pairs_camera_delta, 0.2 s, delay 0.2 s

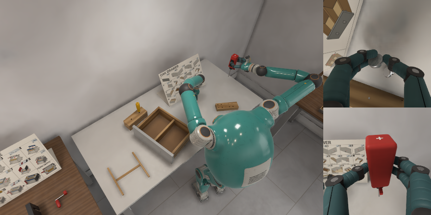R 552 -352 1586, -59 -43 69, 78 -52 34, 34, tips 0 -21 142, 12 30 148, -12 30 148. L 230 -59 1730, -26 67 69, 88 45 -11, 17, tips 0 19 145, 12 -7 142, -12 -22 147. Base. Camera 1403, -2 -60 -80

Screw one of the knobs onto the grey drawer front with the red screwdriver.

R: position x=+0 y=+0 z=-1 grip=-15 thumb thumb_x=+0 thumb_y=+39 thumb_z=-25 index index_x=+0 index_y=-40 index_z=-17 middle middle_x=+0 middle_y=-40 middle_z=-16 | L: position x=-23 y=+14 z=-16 rotation rx=-10.1 ry=+14.1 rz=+24.8 grip=-15 thumb thumb_x=+0 thumb_y=-13 thumb_z=-5 index index_x=+0 index_y=+0 index_z=+0 middle middle_x=+0 middle_y=+20 middle_z=-8 | base forward=+0 left=+0 turn_left=+0.0
